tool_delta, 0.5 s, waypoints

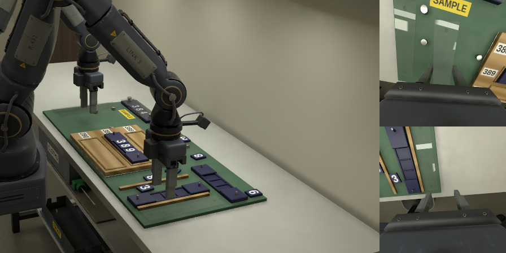R -24 620 1217, 0 100 0, 48 0 -88, 56. L -284 668 1836, 0 100 0, 60 0 -80, 48. Base. Camera 726, 2 36 93, 100 -6 0

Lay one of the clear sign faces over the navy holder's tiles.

R500500500 L485623475500500434490 B500500500
